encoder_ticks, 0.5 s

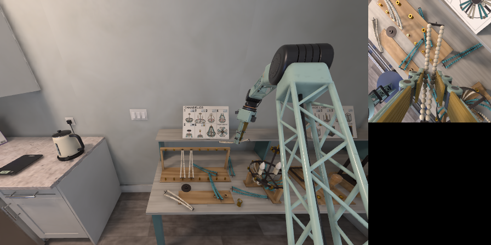R joints 18 44 75 9 73 121, 859 -210 362, -14 20 -97, 60 -76 -25, 28. Torso joints 166. Base. Camera 72 209 881, 91 -1 -42, -1 -100 0
2249,2554,2898,2152,2874,3422,28,166,0,0,2048

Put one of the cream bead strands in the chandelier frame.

2261,2686,2680,1917,3057,3578,0,166,0,0,2048
